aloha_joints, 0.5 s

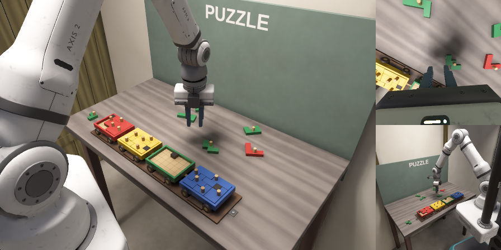R joints -23 35 113 1 32 -30, 507 194 90, -1 0 -100, 79 -61 -1, 25. Torso joints 434. Base. Camera 115 -399 589, 43 69 -58, 84 -55 -3
[-0.405, 0.612, 1.973, 0.014, 0.563, -0.516, 0.23, 0.434, 0.000, 0.000, 0.000]

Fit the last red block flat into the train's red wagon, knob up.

[-0.154, 0.727, 1.779, 0.005, 0.642, -0.335, 0.23, 0.434, 0.000, 0.000, 0.000]
